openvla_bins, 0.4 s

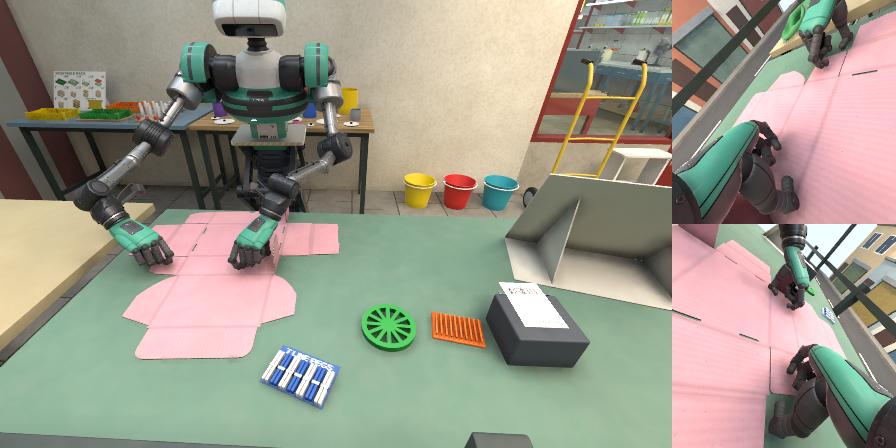R -466 106 804, 8 86 50, 93 12 -35, 26, tips 16 19 106, 16 75 107, 6 44 74, -10 40 66, -21 39 60. L -219 107 800, -5 88 46, 62 -34 71, 25, tips 16 -19 106, 16 -75 107, 6 -43 74, -10 -40 66, -22 -39 60. Base. Camera 1297, 1 -85 -53

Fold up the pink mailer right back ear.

138 128 127 128 128 128 69 128 128 128 128 128 128 128 128 128 128 128 128 128 128 128 128 129 129 128 128 128 70 128 129 129 128 128 128 128 128 128 128 128 128 128 128 128 128 128 128
